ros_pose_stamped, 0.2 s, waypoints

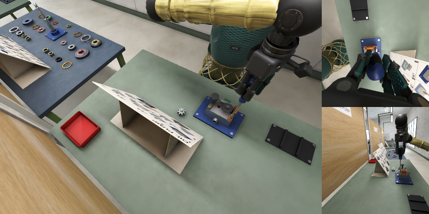R 741 73 277, 0 1 -100, 85 -53 -1, 31. Base. Camera 1113 -21 674, -44 -29 -85, -43 90 -8
pose: {position: {x: 0.7414, y: 0.0730, z: 0.2771}, orientation: {x: -0.875, y: -0.483, z: -0.001, w: 0.004}}
gripper: {position: 0.0305}
base: {forward: 0.0000, left: 0.0000, turn_left: 0.000}

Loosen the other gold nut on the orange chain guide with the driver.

pose: {position: {x: 0.7413, y: 0.0731, z: 0.2768}, orientation: {x: -0.874, y: -0.485, z: -0.005, w: 0.000}}
gripper: {position: 0.0000}
base: {forward: 0.0000, left: 0.0001, turn_left: 0.000}
